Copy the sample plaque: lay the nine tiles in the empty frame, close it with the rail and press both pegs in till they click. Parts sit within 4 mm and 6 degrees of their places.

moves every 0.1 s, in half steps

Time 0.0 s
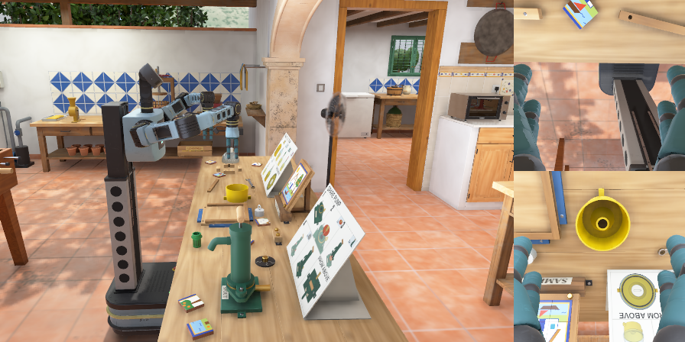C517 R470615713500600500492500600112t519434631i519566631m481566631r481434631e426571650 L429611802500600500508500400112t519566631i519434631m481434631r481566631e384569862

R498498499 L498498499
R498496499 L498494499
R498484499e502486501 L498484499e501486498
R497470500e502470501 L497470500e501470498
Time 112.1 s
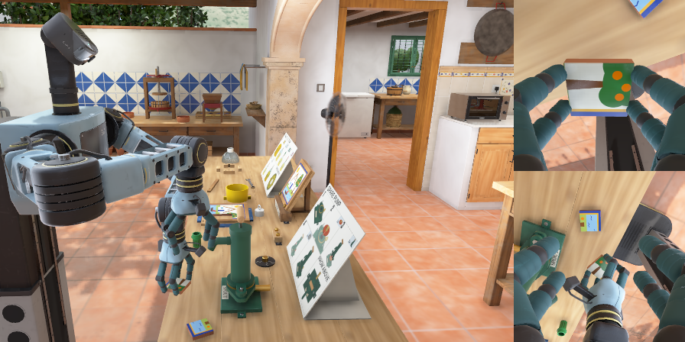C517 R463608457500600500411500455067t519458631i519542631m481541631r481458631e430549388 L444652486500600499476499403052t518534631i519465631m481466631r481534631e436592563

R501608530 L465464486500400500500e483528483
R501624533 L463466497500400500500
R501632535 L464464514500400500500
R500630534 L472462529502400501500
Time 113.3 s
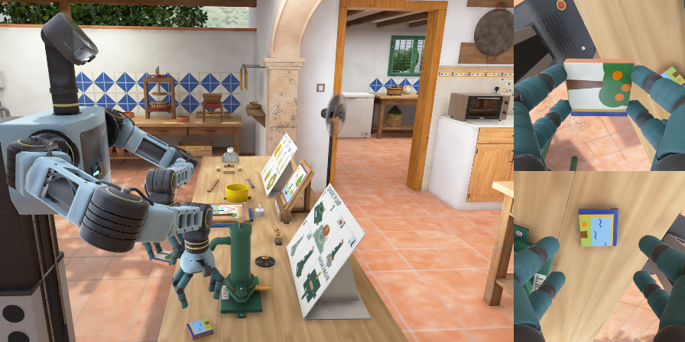C517 R464649467500600500411500455067t519458631i519542631m481541631r481458631e440566400 L436637496500600499593500464052t518534631i519465631m481466631r481534631e434591572

hold
hold
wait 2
R499522502500498500500t500501500i500499500m500499500r500501500
R499546502
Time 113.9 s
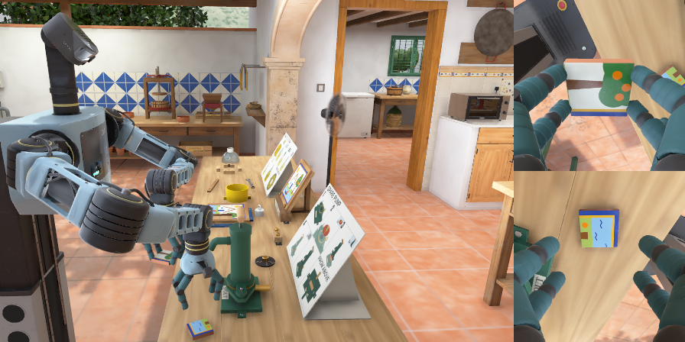C517 R464651467500600500411500455067t519459631i519542631m481541631r481458631e440566400 L436637496500600500593500464052t518534631i519465631m481466631r481534631e434591572

R497568503
R497576503i500499500r500501500e509530523
R497578503
R497574500
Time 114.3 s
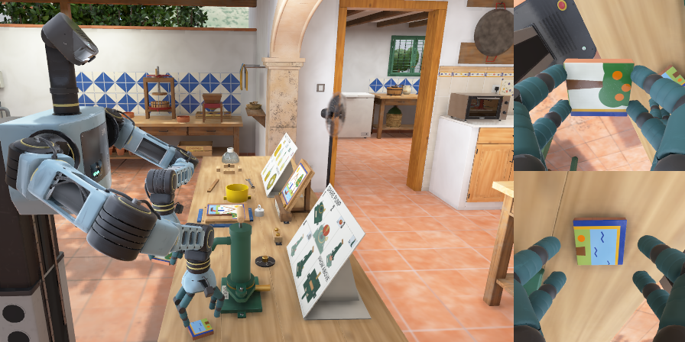C517 R464665467499600500411499454065t519459631i519541631m481541631r481459631e442572404 L436637496500600500593500464052t518534631i519465631m481466631r481534631e434591572

R497562500
R497546500
R499524502
R497510500
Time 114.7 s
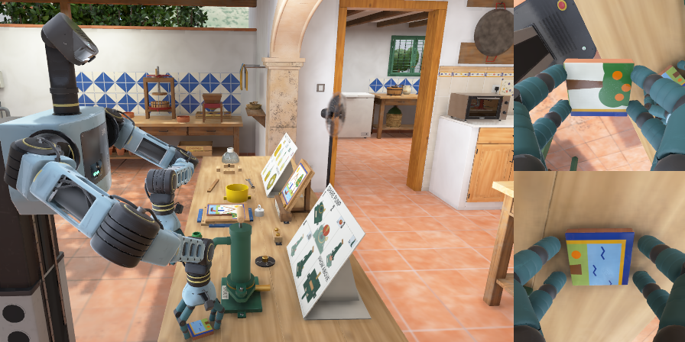C517 R464673467500600500411499454065t519459631i519541631m481541631r481459631e442577407 L436637496500600500593500464052t518534631i519465631m481466631r481534631e434591572

hold
hold
hold
Rt500506500i500495500m500495500r500505500
R499500502
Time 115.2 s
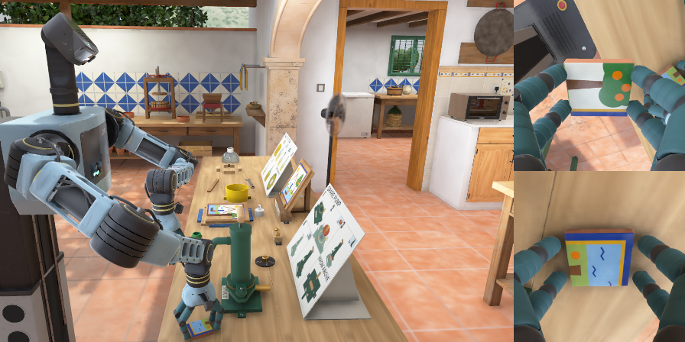C517 R464673467500600500411500454064t519460631i519540631m481540631r481460631e442577406 L436637496500600500593500464052t518534631i519465631m481466631r481534631e434591572

R499500502500498500500m500495500r500505500
Rt500505500i500495500m500495500r500505500
R497500500t500505500i500495500m500495500r500505500
Rt500500501i500500499m500500501r500501500
Rt500504499i500494499m500493499r500506499
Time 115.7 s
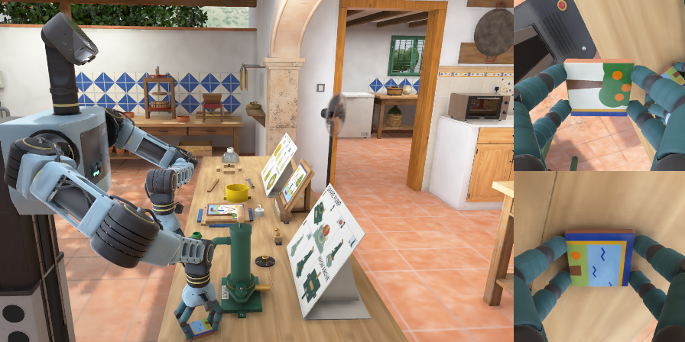C517 R464673467500600500411500454054t519466631i519536631m481536631r481465631e442577407 L436637496500600500593500464052t518534631i519465631m481466631r481534631e434591572

R497498500t500508499i500487498m500487498r500513498
R497492500t500512498i500481497m500481496r500518497 L499498502
R499480502
R499460502i500483497
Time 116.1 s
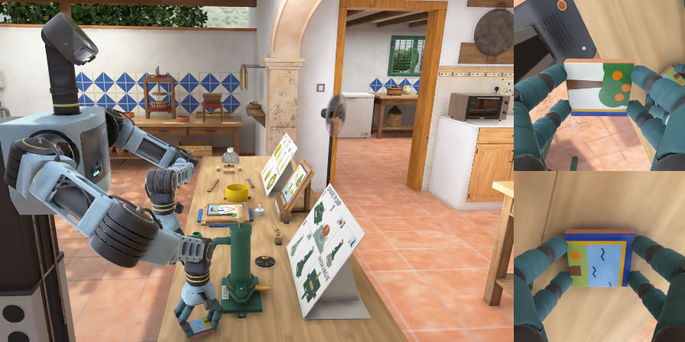C517 R464671467500600500411500454052t519466631i519535631m481534631r481466631e441576406 L436637496499600500593500464052t518534631i519465631m481466631r481534631e434591572

R499438502500502500500m500483497
R499412502500512500500
R499392502500524500500
R499376502500534500500e494446474
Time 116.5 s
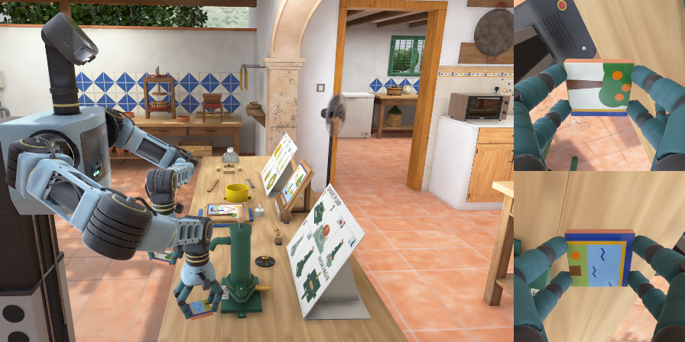C517 R464655467500600500408501462052t519466631i519535631m481534631r481466631e441570402 L436637497499600500593500464052t518534631i519465631m481466631r481534631e434591572

R497368500499540502500e492442472
R497364500499542502500e493442478
R499362502499544502500
R499362502499544502500
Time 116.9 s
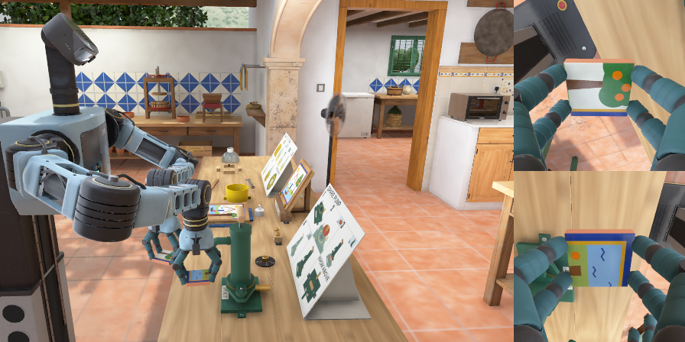C517 R464631467501600500401501487052t519466631i519535631m481534631r481466631e439560397 L436637496499600500593500464052t518534631i519465631m481466631r481534631e434591572

R497362503499546502500
R497362503499546502500
R497362503500544503500
R499368502500542503500
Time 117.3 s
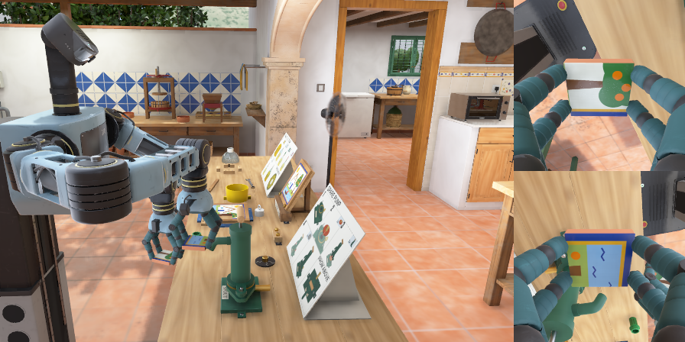C517 R464606467501600501401501515052t519466631i519535631m481534631r481466631e437551395 L436637497499600500593500464052t518534631i519465631m481466631r481534631e434591572

R499378502500540503500e499448507
R497398503499534502500
R497420503499526502500
R497452503
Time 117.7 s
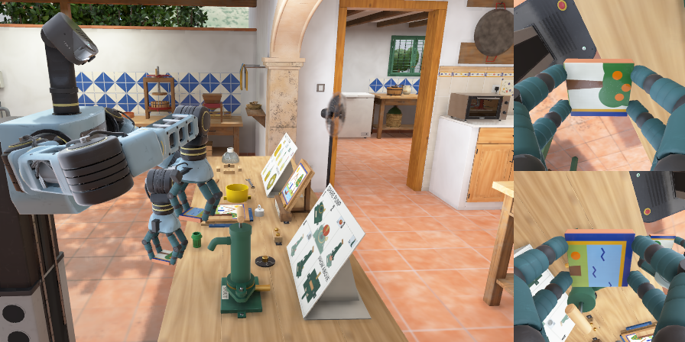C517 R464590467501600500406500533052t519466631i519535631m481534631r481466631e437543396 L436637496500600500593500464052t518534631i519465631m481466631r481534631e434591572

hold
R497494500500502500500
R497498500
hold
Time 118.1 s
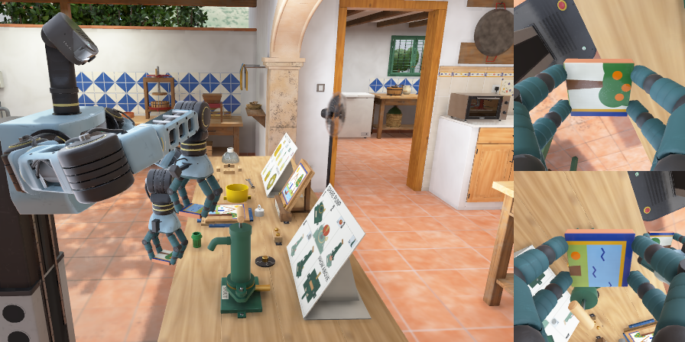C517 R464588467500600500406500535052t519466631i519535631m481534631r481466631e437543396 L436637497499600500593500464052t518534631i519465631m481466631r481534631e434591572

hold
R497498503 B502504503
B505512507
B508520512
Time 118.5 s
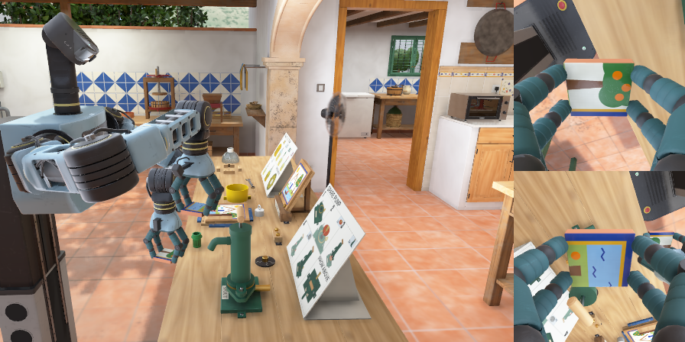C517 R465588471500600501406500534052t519466631i519535631m481534631r481466631e439542399 L437636500500600500594500465052t518534631i519465631m481466631r481534631e434591576

B511528517
B515536522
B517543525
B519549529
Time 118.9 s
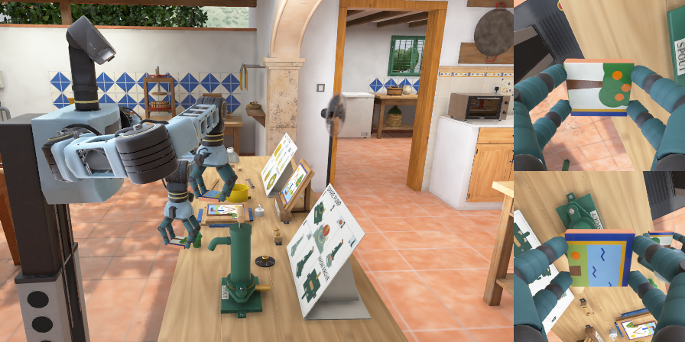C517 R471588492500600500404500528052t519466631i519535631m481534631r481466631e450542420 L442637520500600500596500471052t518534631i519465631m481466631r481534631e434591596

B521554532
B523558535
B524561537
B524563538
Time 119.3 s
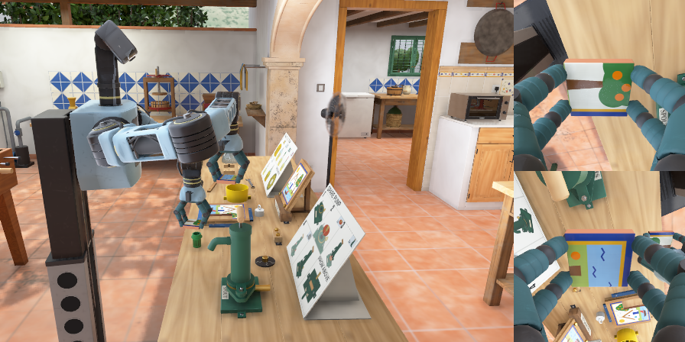C517 R480588535500600500401500517052t519466631i519535631m481534631r481466631e465542455 L447637559500600500598500483052t518534631i519465631m481466631r481534631e431591628

B524564538
B524564538
B524562537
B523560536
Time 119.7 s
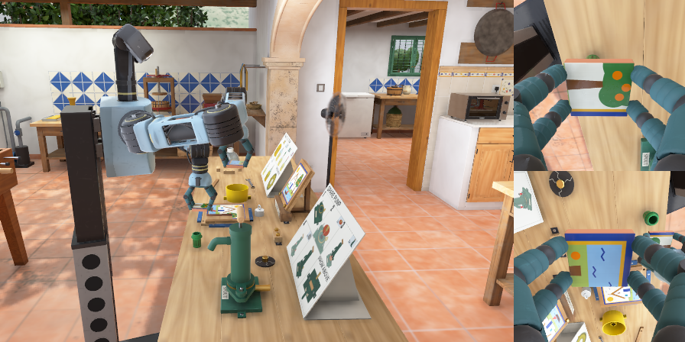C517 R482588577500600500400500505052t519466631i519535631m481534631r481466631e477542496 L447637597500600499600500494052t518534631i519465631m481466631r481534631e423591664

B522556533
B520551530
L497498497501500498500 B518545527
B515539524
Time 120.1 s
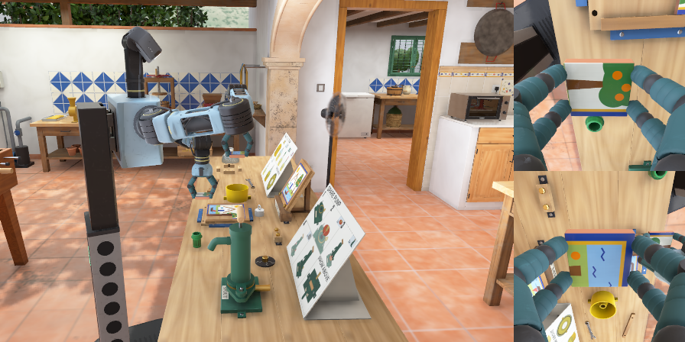C517 R481588610500600500400500496052t519466631i519535631m481534631r481466631e484542530 L444637627500600499600500503052t518534631i519465631m481466631r481534631e414591692

B513532520
B510524515
B507516509
B503508504
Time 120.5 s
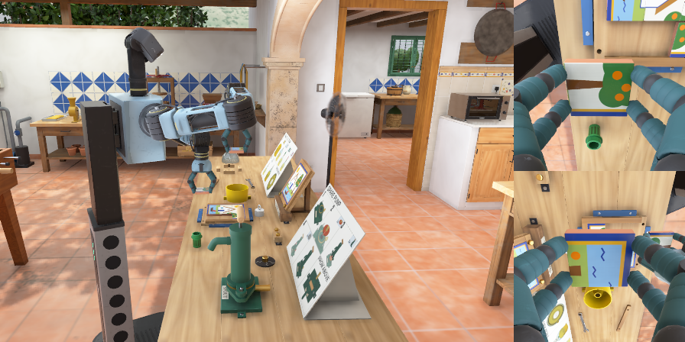C517 R480588624500600500400500492052t519466631i519535631m481534631r481466631e486542548 L442637639500600500600500507052t518534631i519465631m481466631r481534631e409591706

hold
hold
hold
L499500502
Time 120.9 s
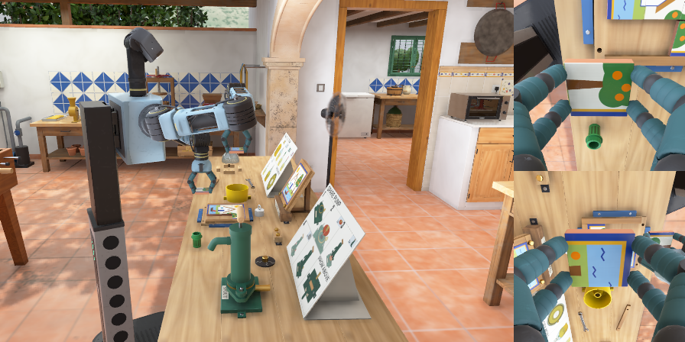C517 R480588623500600501400500492052t519466631i519535631m481534631r481466631e486542548 L442636638500600500600500507052t518534631i519465631m481466631r481534631e408591707

hold
hold
hold
hold
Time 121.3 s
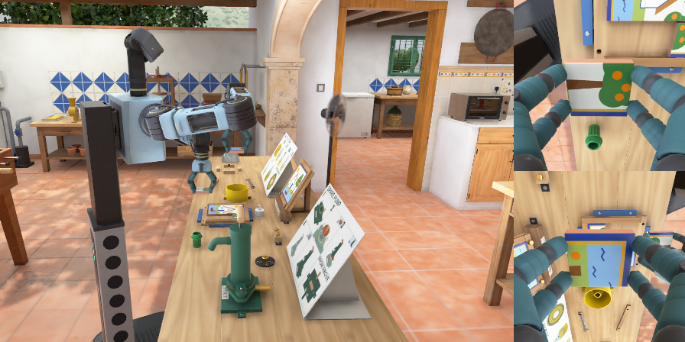C517 R480588624500600500400500492052t519466631i519535631m481534631r481466631e486542548 L442637639500600500600500507052t518534631i519465631m481466631r481534631e408591707

L516518509
L538542520
L562568532
L574584540500498500500
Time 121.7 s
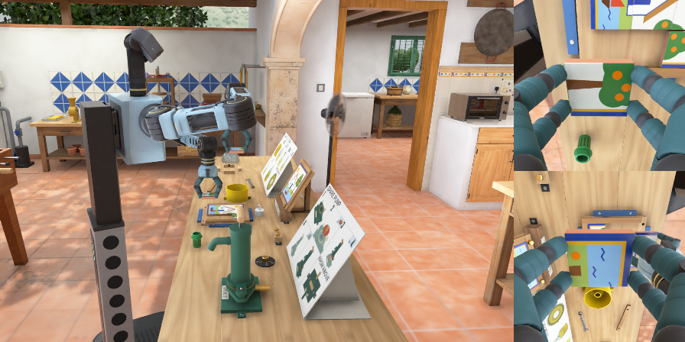C517 R480588624500600500400500492052t519466631i519535631m481534631r481466631e486542548 L450645643499600500600501507052t518534631i519465631m481466631r481534631e408592706

L568594537
L553596530
L534582519
L516562512
